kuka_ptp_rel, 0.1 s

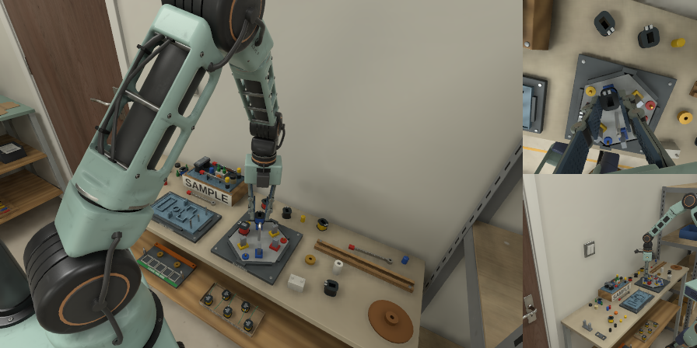R joints -4 32 21 112 -18 40 -16, 452 157 920, 0 -1 -100, 78 -62 0, 29. Torso joints 388. Base. Camera 58 -297 1467, 54 63 -56, 78 -62 6

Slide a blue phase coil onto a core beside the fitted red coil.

PTP_REL {A1 -0.11, A2 0.25, A3 -0.13, A4 0.03, A5 -0.13, A6 -0.28, A7 0.10}
GRIP(22.9)
